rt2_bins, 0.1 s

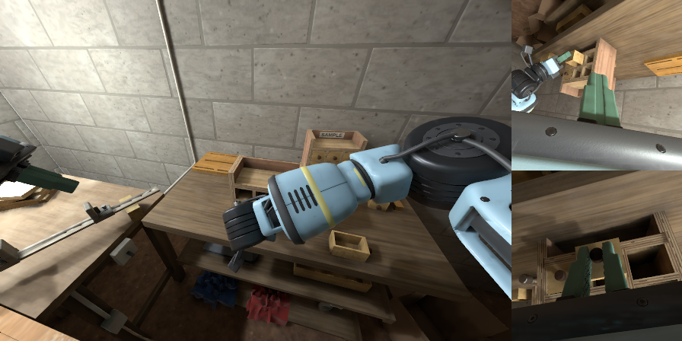R 525 -19 903, 59 -16 -79, 26 97 0, 15. L 478 373 1106, 26 -66 -71, 93 36 0, 0. Base. Head -1 35. Camera 203 -2 1328, 82 -2 -57, -2 -100 0

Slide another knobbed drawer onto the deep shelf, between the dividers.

0 129 128 128 128 128 128 227 128 128 128 128 128 128 255 128 128 128 128 128
